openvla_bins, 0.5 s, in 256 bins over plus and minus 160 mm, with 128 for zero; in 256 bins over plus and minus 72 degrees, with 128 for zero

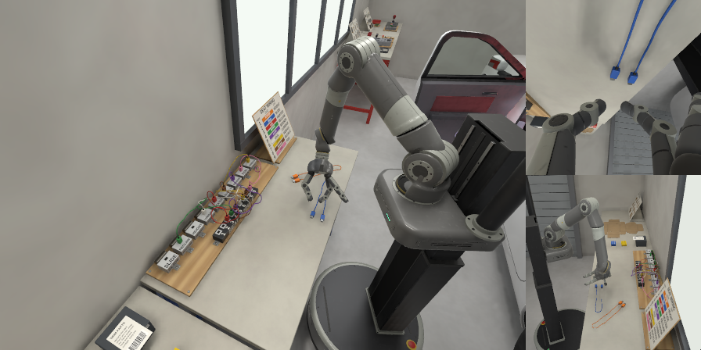R 239 101 1180, -13 99 8, 98 14 -13, 24, tips 0 -25 176, 30 125 157, 0 23 178, -30 125 157. Base. Camera 951, -1 -76 -65

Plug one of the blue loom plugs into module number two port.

131 146 142 122 131 129 41 128 128 128 128 128 128 128 128 128 128 128 128 128 128 128
